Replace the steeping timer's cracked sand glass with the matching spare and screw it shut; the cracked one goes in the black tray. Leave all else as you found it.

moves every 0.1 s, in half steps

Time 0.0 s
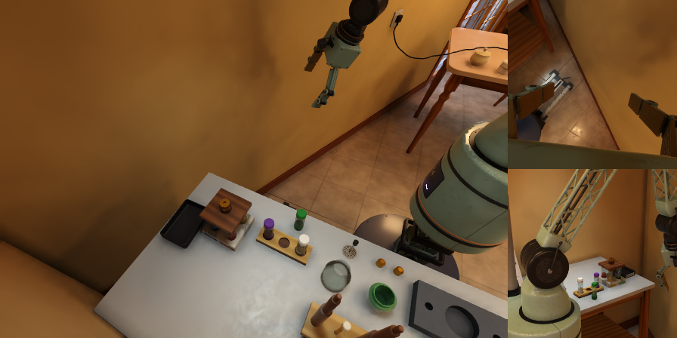C550 R557641472470592524493473596176e607449431

R500500500500500500460
R492498486498498499460
R477496464497496498460
R462494438496494495460
R451494421494492494460
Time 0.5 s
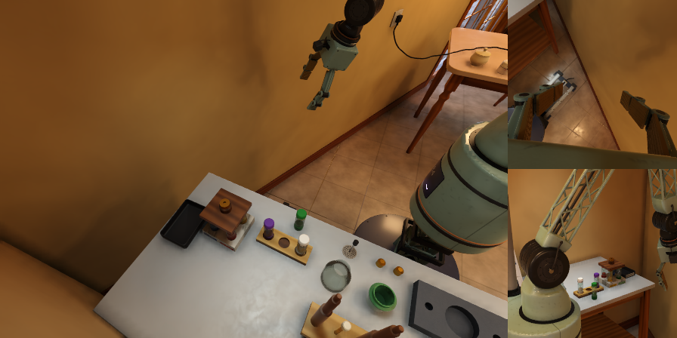C550 R553640465471593521490475596145e605448426

R443494411491490495460
R441494407491490495460
R441494407492490493460
R441494403492490493460
R438494401491492492500
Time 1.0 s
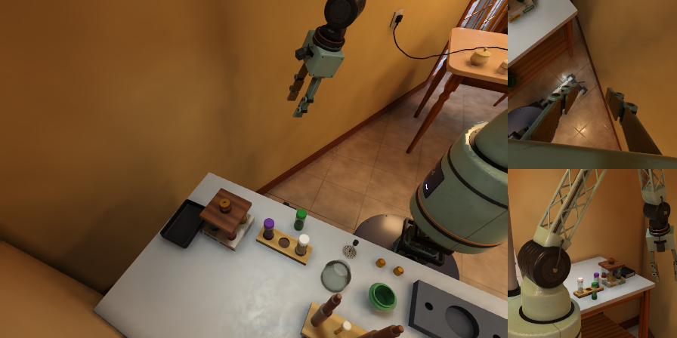C550 R537638441476596512480483597065e598447412

R436496395493492491500
R434494394493492491500
R439494399493494491500
R442494401491494492500
R440496400491494492500
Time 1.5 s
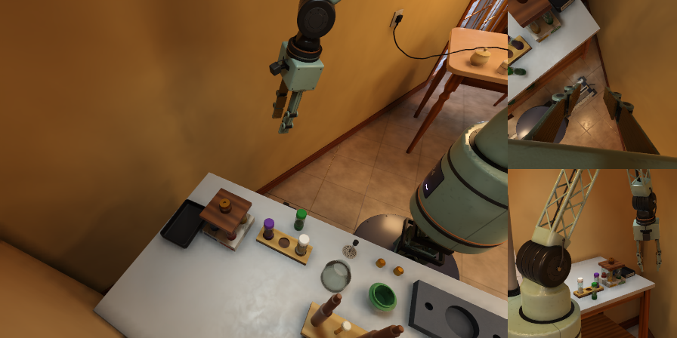C550 R523636417483598508475488596061e590448396

R442494406492496493500
R440494405492496493500
R442492406492496493500
R441492407492496493500
R441494407494496494500
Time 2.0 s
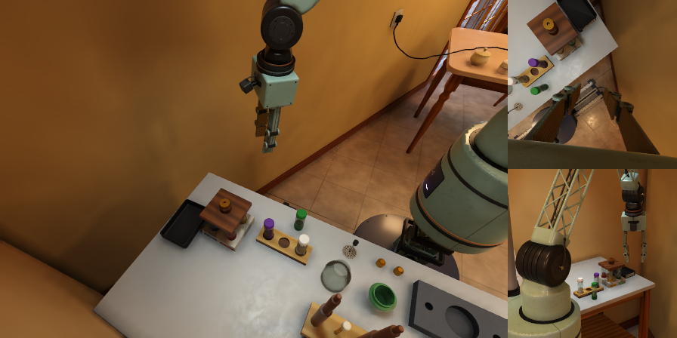C550 R508634393491600504471494595061e581452382

R441494407494498494500
R441494407494498494500
R440494409496498495500
R440494409496498495500
R442494408495498497500
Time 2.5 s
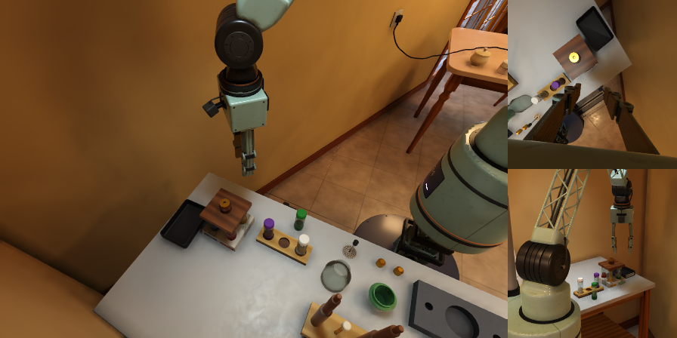C550 R493632368498600502469497595061e572459368

R441494410495498497500
R443494411
R449494421497498501500
R462496438497498501500
R477498464
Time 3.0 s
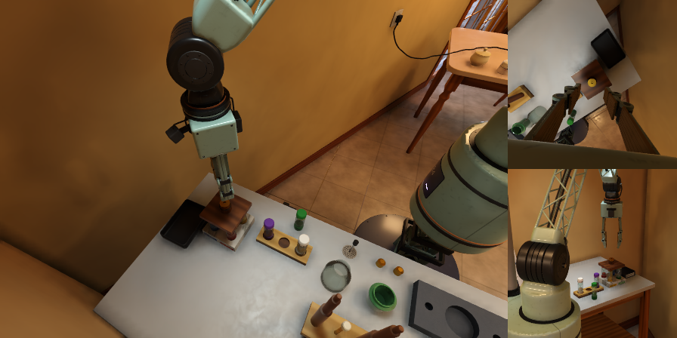C550 R480631346501600501467499594061e565466356

R489500487
hold
hold
hold
hold
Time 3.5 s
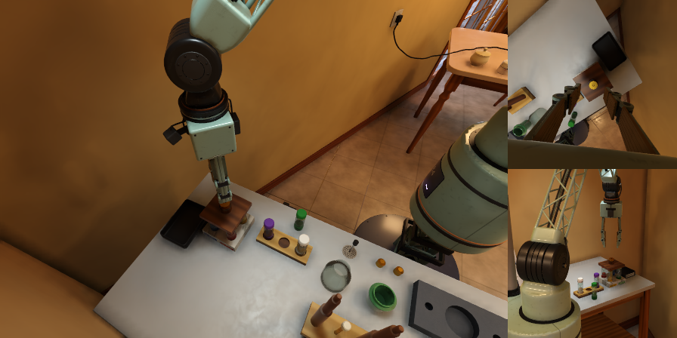C550 R479631345500600500467500594061e565466356

R499518502500500500484
R500540504
R500560504
R500564504
R499560502
